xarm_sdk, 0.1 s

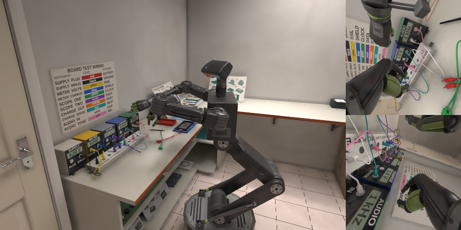R 647 -102 193, 94 -2 -34, 7 99 12, 10, tips 15 29 124, 15 65 125, 6 44 75, -10 40 66, -22 39 60. L 468 12 146, 31 48 -82, -92 37 -13, 10, tips 15 -29 124, 15 -64 125, 6 -43 74, -10 -40 66, -21 -39 60. Base. Camera 90 1328 665, 16 -93 -32, -99 -16 -2
right.set_servo_cartesian([647.2, -102.1, 192.8, 160.4, 68.7, 157.7])
right.set_gripper_position(90)
right.move_thumb(14.7, 29.0, 124.1)
right.move_index(15.0, 64.6, 125.0)
right.move_middle(6.1, 43.7, 74.6)
right.move_ring(-9.9, 40.2, 66.2)
right.move_little(-21.6, 38.9, 59.7)
left.set_servo_cartesian([467.9, 12.2, 146.1, -171.2, 33.5, -107.0])
left.set_gripper_position(86)
left.move_thumb(15.0, -29.1, 124.2)
left.move_index(15.2, -64.2, 125.1)
left.move_middle(6.4, -43.4, 74.3)
left.move_ring(-9.9, -40.1, 66.0)
left.move_little(-21.4, -39.1, 59.6)
base.move(0.0, 0.0, 0.0)

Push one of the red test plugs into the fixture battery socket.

right.set_servo_cartesian([647.2, -102.2, 192.7, 160.3, 68.7, 157.6])
right.set_gripper_position(88)
right.move_thumb(14.6, 28.8, 124.1)
right.move_index(14.7, 64.8, 125.0)
right.move_middle(6.5, 43.7, 74.4)
right.move_ring(-10.0, 40.2, 66.1)
right.move_little(-21.0, 39.0, 59.5)
left.set_servo_cartesian([445.5, 10.0, 126.3, -172.2, 40.6, -114.2])
left.set_gripper_position(85)
left.move_thumb(15.1, -28.9, 123.9)
left.move_index(14.8, -64.4, 125.1)
left.move_middle(6.3, -43.5, 73.6)
left.move_little(-21.4, -39.2, 59.6)
base.move(-0.1, 0.0, 0.0)
